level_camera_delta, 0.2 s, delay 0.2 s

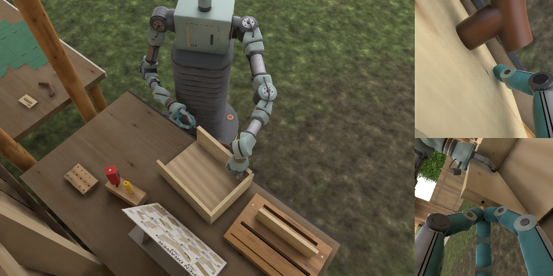R -53 1262 844, 70 9 -71, -7 100 6, 1, tips 0 -9 146, 7 4 146, -7 4 146. L 169 1319 608, 0 100 0, 71 0 70, 18, tips 0 21 147, 12 -9 145, -11 -9 145. Base. Camera 2141, 2 86 52, 100 -2 0

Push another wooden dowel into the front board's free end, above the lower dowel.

R500500500500500500499t500508495i490495495m509495495 L499516500500500500524t500455462i461527455m538526457 B500500500
